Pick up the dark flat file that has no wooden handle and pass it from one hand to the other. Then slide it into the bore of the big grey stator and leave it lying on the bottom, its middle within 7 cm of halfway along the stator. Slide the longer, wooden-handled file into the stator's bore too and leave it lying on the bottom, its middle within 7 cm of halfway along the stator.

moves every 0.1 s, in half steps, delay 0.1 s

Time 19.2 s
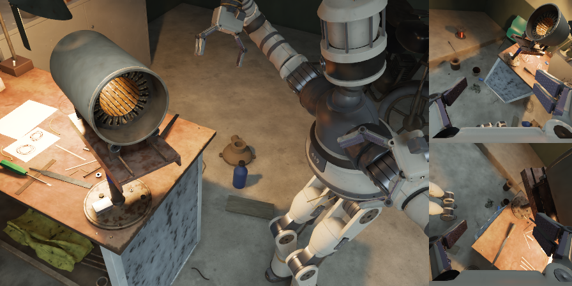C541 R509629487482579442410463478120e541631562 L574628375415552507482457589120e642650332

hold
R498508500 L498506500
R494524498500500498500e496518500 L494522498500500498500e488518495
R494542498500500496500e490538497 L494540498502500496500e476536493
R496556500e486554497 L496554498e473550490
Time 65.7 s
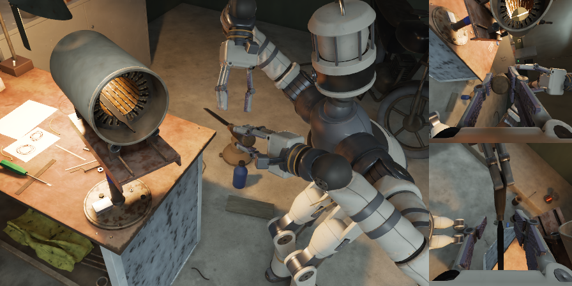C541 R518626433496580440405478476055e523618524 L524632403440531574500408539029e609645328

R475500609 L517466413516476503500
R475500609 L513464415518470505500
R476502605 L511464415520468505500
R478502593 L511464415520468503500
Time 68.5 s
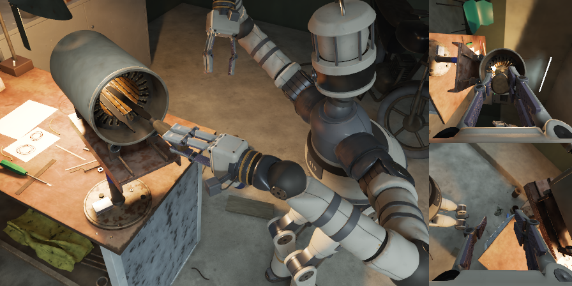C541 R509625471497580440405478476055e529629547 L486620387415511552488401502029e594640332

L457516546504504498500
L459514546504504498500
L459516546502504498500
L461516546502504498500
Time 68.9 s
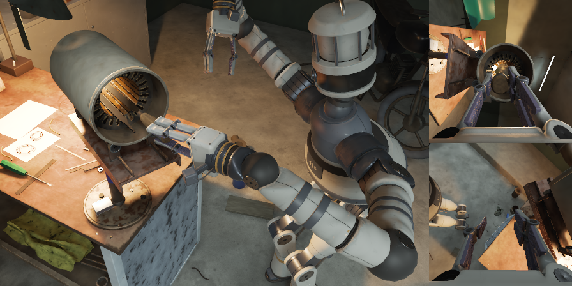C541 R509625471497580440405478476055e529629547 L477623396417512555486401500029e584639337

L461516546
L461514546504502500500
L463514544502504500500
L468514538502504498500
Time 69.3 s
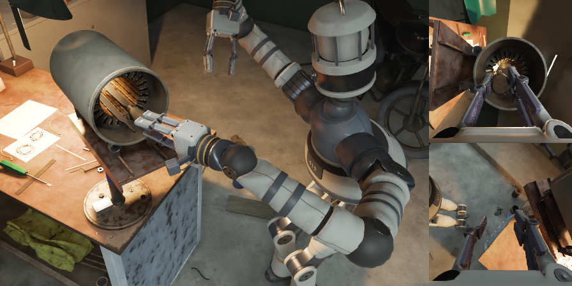C541 R510625471497580440405478476055e529629547 L469626406419512557485401499029e575638342

L479508523
hold
hold
hold
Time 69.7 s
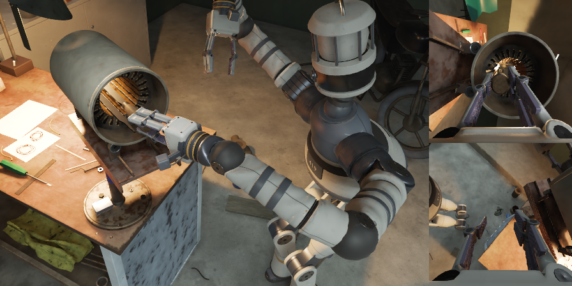C541 R509625471497580440405478476055e529629547 L465628410420513558484401499029e570638346

hold
L500502500
L500506498
L500510498
L500510500
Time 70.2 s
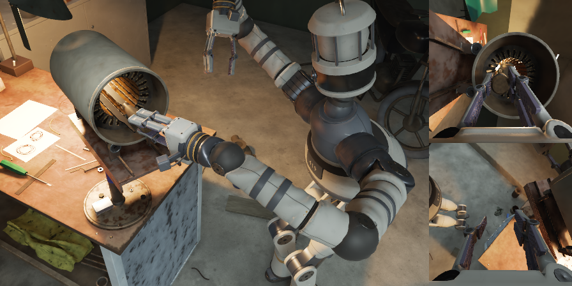C541 R509625471497580440405478476055e529629547 L465628409419513558484401499029e570638346

L502510500
L502510500
L502510500
L500500500
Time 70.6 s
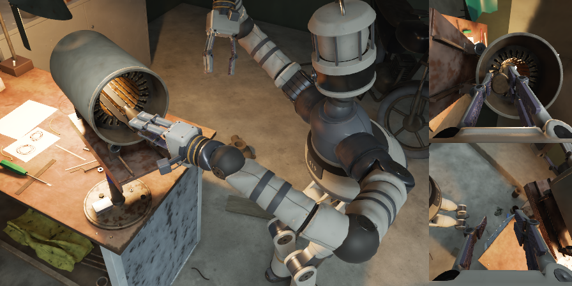C541 R509625471497580440405478476055e529629547 L466630409420512558484401499029e570639345

hold
hold
hold
hold
hold
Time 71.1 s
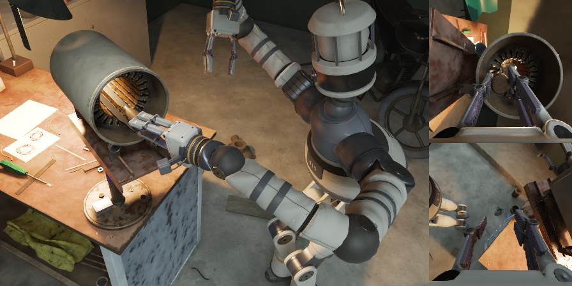C541 R509625471497580440405478476055e529629547 L466630409419512558484401498029e570639345

L500500500500500500523
hold
hold
hold
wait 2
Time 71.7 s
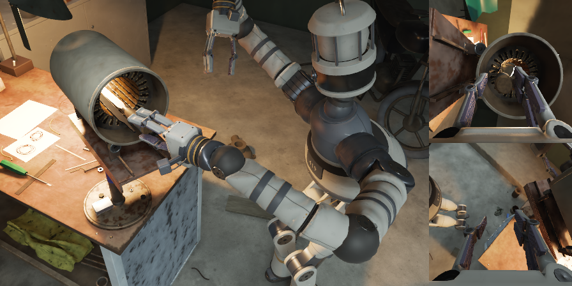C541 R509625471497580440405478476055e529629547 L466630409419512558484401498052e570639345

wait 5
L509498488
L526492473
L541490458
L547488453
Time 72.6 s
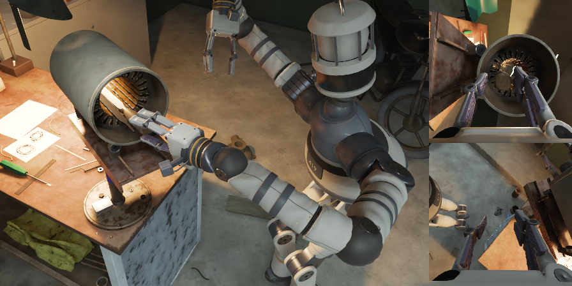C541 R509625471497580440405478476055e529629547 L468630407419512558484401498052e572640343

L551490451
L559492453
L573494452
L587494451
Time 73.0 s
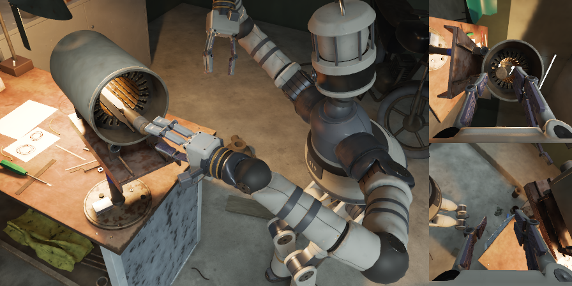C541 R509625471497580440405478476055e529629547 L477628398419512558484401498052e583642336

L585496455
L570496464
L543500481
L519500491
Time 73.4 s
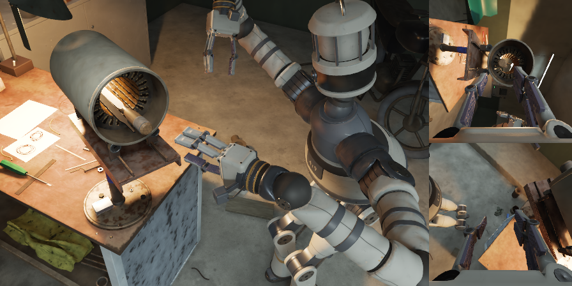C541 R510625471497580440405478476055e529629547 L495627388419512557485401498052e598646330

hold
hold
L500500502
hold
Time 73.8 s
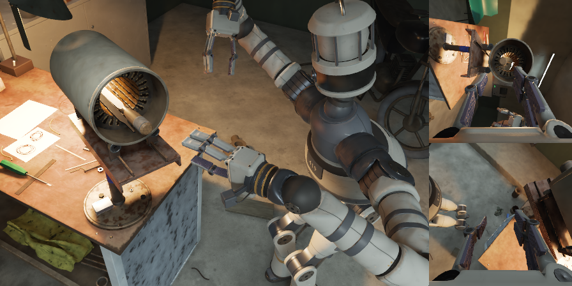C541 R509625471497580440405478476055e529629547 L497627387419512558484401498052e601647329

hold
hold
hold
hold
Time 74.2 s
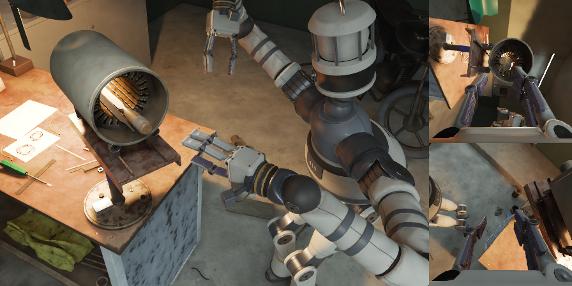C541 R509625471497580440405478476055e529629547 L497627387419512558484401498052e600647329

hold
hold
hold
hold
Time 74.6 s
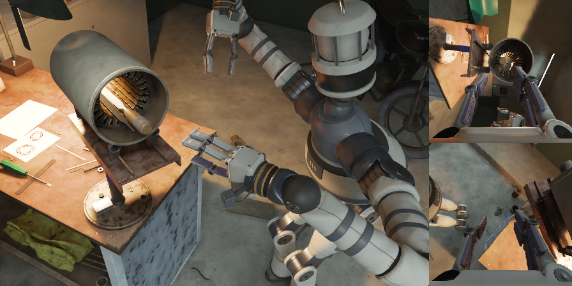C541 R509625471497580440405478476055e529629547 L497627387419512558484401498052e600647329

done
